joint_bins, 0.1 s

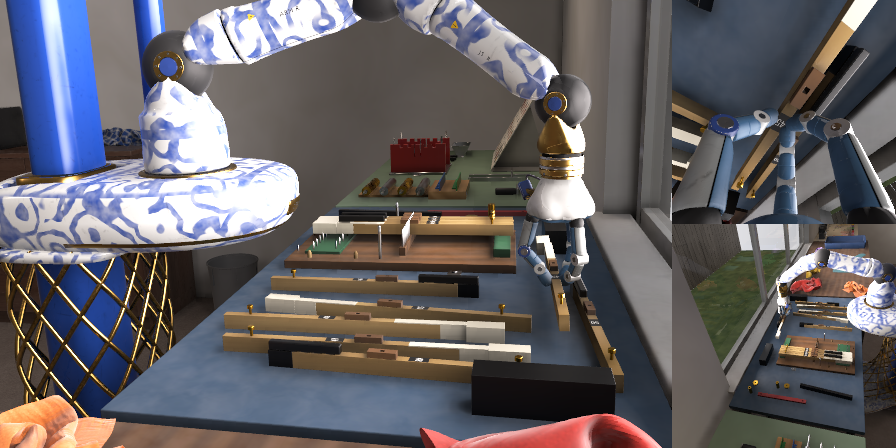R joints -9 68 -26 66 31 52 -21, 647 -46 819, 0 0 -100, 100 0 0, 6, tips 0 -15 145, 5 7 142, -5 7 142. Torso joints 584. Base. Camera 564 -1041 1137, -23 95 -23, 97 23 -5

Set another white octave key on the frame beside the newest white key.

123 118 129 136 123 129 121 26 128 128 128 128 128 128 128 128 128 128 128 128 128
